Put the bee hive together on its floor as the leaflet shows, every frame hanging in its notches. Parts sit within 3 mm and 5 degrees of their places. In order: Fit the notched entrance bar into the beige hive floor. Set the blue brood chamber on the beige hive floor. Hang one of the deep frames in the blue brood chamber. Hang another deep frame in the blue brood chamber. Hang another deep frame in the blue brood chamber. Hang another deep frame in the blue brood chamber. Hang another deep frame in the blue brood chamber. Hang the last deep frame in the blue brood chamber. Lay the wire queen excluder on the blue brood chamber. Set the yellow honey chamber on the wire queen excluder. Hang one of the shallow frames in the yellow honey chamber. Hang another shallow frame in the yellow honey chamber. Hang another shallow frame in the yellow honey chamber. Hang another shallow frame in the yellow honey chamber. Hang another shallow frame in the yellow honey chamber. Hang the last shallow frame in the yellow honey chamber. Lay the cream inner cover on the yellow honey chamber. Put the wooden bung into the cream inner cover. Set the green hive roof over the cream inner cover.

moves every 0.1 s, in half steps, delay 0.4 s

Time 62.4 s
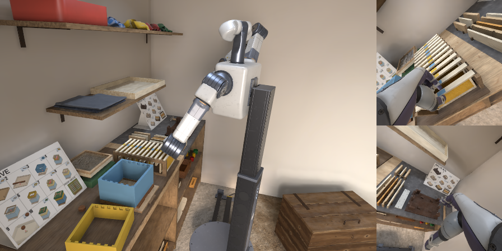C522 R547598704500600500414500551096t515488623i521606624m504606625r487607622l472604602e616493658 L478680580501600499596499473006t515469624i516439626m507456574r490460566l479461560e487626491

Li500506500
Lt501498499i501504498
Lt501493498i501508497m500500498r500500498l500500498
Lm500500497r500500497l501500497
Lt501491498i501507498
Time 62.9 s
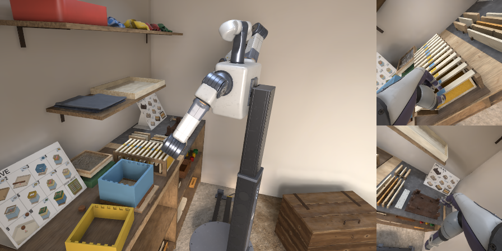C522 R547598704500600500414500551096t515488623i521606624m504606625r487607622l472604602e616493658 L478681580501600500596499473003t515467625i516441626m507456574r490460566l479461560e487626491

Lm500500497r500500497l501499497
Lm500500497r500500497
hold
Lt500493498i501508498m500500497r500500497l500500498
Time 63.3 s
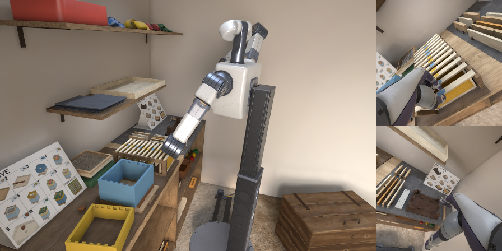C522 R547598704500600500414500551096t515488623i521606624m504606625r487607622l472604602e616493658 L478681580501600499596499473003t515467624i516442625m507456572r490460564l479461557e487626491

L500498500
L500490500m500500497r500499498l500500498
L500478500
L500458500m500500497l500499499
L500438500r499499499e482490504
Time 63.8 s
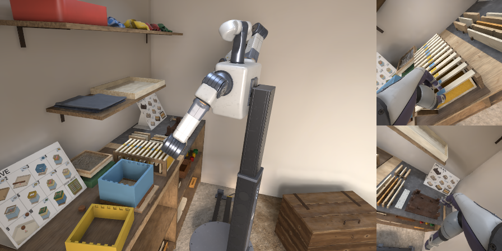C522 R547598704500600500414500551096t515488623i521606624m504606625r487607622l472604602e616493658 L478681580501600499596499473002t515466624i516441626m507456569r490460561l479460555e487626491

L498418501e477486510
L498408501e477488516
L497416500e479490516
L495432496e480488510
